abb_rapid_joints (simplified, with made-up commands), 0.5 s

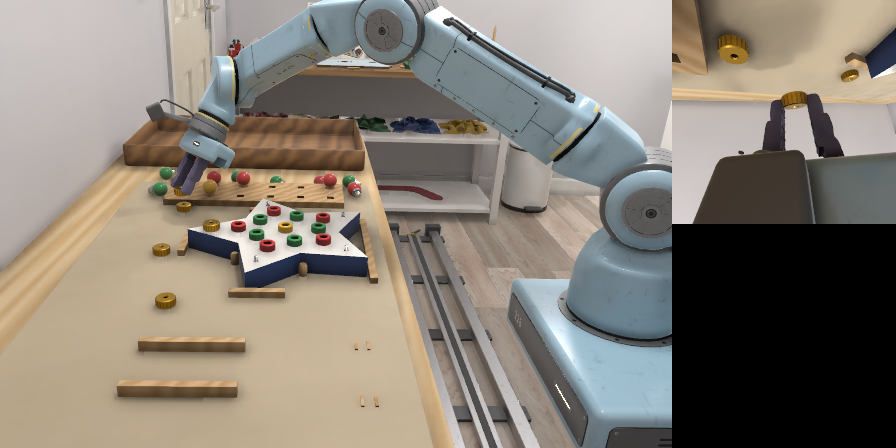R joints 24 56 -11 63 31 70 66, 721 -250 841, 44 37 -82, -64 77 0, 23. Torso joints 409. Base. Camera 497 737 1181, -4 -92 -38, -100 3 3
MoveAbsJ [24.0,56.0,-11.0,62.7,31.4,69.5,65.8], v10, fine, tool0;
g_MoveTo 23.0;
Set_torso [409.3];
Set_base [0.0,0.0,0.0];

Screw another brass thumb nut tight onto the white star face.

MoveAbsJ [32.8,55.1,0.9,63.8,-4.1,101.0,15.3], v300, fine, tool0;
g_MoveTo 0.4;
